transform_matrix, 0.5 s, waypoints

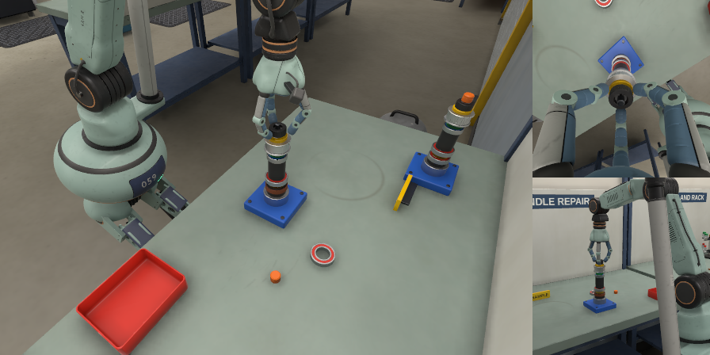R 473 23 240, 0 0 -100, -96 -27 0, 41, tips 0 -29 146, 24 14 147, -25 14 147. Base. Camera 708 -458 597, -35 64 -68, 88 48 0
matrix: 0.274 -0.962 -0.001 0.473 -0.962 -0.274 0.003 0.023 -0.003 0.000 -1.000 0.240; gripper: 0.041; thumb: 0.000 -0.029 0.146; index: 0.024 0.014 0.147; middle: -0.025 0.014 0.147
base: 0.000 0.000 0.000

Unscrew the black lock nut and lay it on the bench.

matrix: 0.309 -0.951 0.000 0.472 -0.951 -0.309 0.003 0.023 -0.003 -0.001 -1.000 0.239; gripper: 0.018; thumb: 0.000 -0.022 0.146; index: 0.019 0.012 0.146; middle: -0.018 0.010 0.146
